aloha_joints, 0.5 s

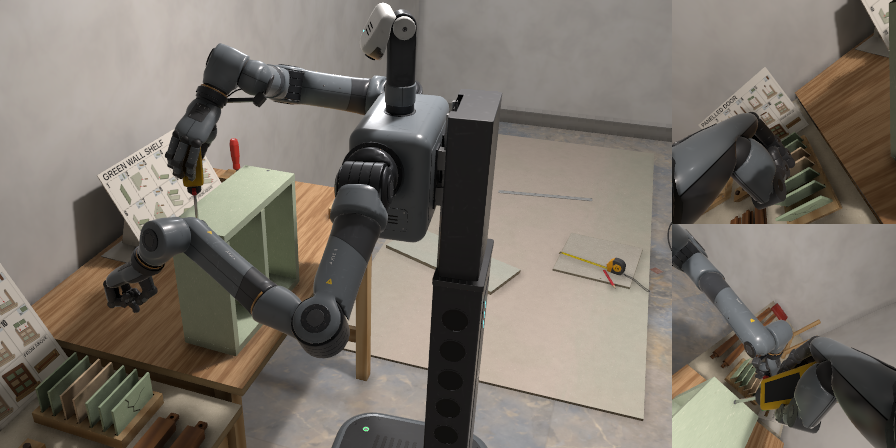R joints 92 20 -52 104 74 -77 13, 426 226 465, 27 -1 -96, 8 100 1, 37, tips 6 19 122, 25 68 124, 6 77 124, -14 66 121. L joints -3 56 2 123 43 -73 26, 518 382 204, 0 2 -100, -100 0 0, 0, tips 23 -44 81, 23 -47 124, 6 -44 75, -13 -40 67. Torso joints 681. Base. Camera -254 1461 1092, 26 -84 -48, -96 -28 -1
[-0.060, 0.974, 0.028, 2.144, 0.746, -1.275, 0.453, 0.00, 0.023, -0.044, 0.081, 0.023, -0.047, 0.124, 0.006, -0.044, 0.075, -0.013, -0.040, 0.067, 1.613, 0.347, -0.902, 1.818, 1.298, -1.347, 0.220, 0.39, 0.006, 0.019, 0.122, 0.025, 0.068, 0.124, 0.006, 0.077, 0.124, -0.014, 0.066, 0.121, 0.681, 0.000, 0.000, 0.000]

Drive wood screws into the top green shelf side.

[-0.052, 0.975, 0.023, 2.133, 0.750, -1.274, 0.449, 0.00, 0.023, -0.045, 0.081, 0.024, -0.047, 0.124, 0.006, -0.044, 0.075, -0.013, -0.040, 0.067, 1.599, 0.344, -0.926, 1.813, 1.284, -1.341, 0.235, 0.23, 0.024, 0.075, 0.095, 0.023, 0.035, 0.109, 0.006, 0.057, 0.118, -0.014, 0.064, 0.121, 0.681, 0.000, 0.000, 0.000]
